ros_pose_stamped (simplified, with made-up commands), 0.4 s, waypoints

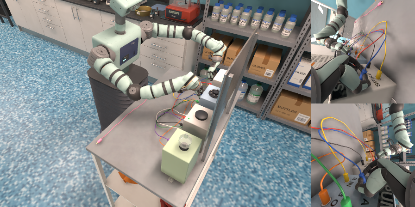R 646 -17 105, 48 11 -87, -23 97 -1, 2, tips 16 29 90, 16 49 91, 6 38 53. L 643 175 103, 42 -8 -90, 19 98 0, 1, tips 16 -29 90, 16 -48 91, 5 -38 53. Base. Camera 888 -904 864, -39 62 -68, 84 54 1
right_pose: {position: {x: 0.6459, y: -0.0168, z: 0.1049}, orientation: {x: -0.113, y: 0.961, z: 0.027, w: 0.252}}
right_gripper: {position: 0.0019}
right_thumb: {thumb_x: 0.0164, thumb_y: 0.0285, thumb_z: 0.0903}
right_index: {index_x: 0.0158, index_y: 0.0485, index_z: 0.0909}
right_middle: {middle_x: 0.0055, middle_y: 0.0376, middle_z: 0.0526}
left_pose: {position: {x: 0.6428, y: 0.1745, z: 0.1033}, orientation: {x: 0.095, y: 0.970, z: -0.021, w: 0.221}}
left_gripper: {position: 0.0011}
left_thumb: {thumb_x: 0.0156, thumb_y: -0.0294, thumb_z: 0.0897}
left_index: {index_x: 0.0157, index_y: -0.0483, index_z: 0.0912}
left_middle: {middle_x: 0.0051, middle_y: -0.0377, middle_z: 0.0532}
base: {forward: 0.0000, left: 0.0000, turn_left: 0.000}

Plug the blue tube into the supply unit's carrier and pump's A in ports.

right_pose: {position: {x: 0.6548, y: -0.0158, z: 0.1049}, orientation: {x: -0.115, y: 0.961, z: 0.027, w: 0.251}}
right_gripper: {position: 0.0000}
right_thumb: {thumb_x: 0.0175, thumb_y: 0.0489, thumb_z: 0.0774}
right_index: {index_x: 0.0198, index_y: 0.0293, index_z: 0.0759}
right_middle: {middle_x: 0.0055, middle_y: 0.0371, middle_z: 0.0538}
left_pose: {position: {x: 0.6528, y: 0.1738, z: 0.1033}, orientation: {x: 0.097, y: 0.970, z: -0.021, w: 0.221}}
left_gripper: {position: 0.0000}
left_thumb: {thumb_x: 0.0171, thumb_y: -0.0496, thumb_z: 0.0773}
left_index: {index_x: 0.0201, index_y: -0.0291, index_z: 0.0761}
left_middle: {middle_x: 0.0051, middle_y: -0.0377, middle_z: 0.0522}
base: {forward: 0.0002, left: 0.0001, turn_left: 0.000}
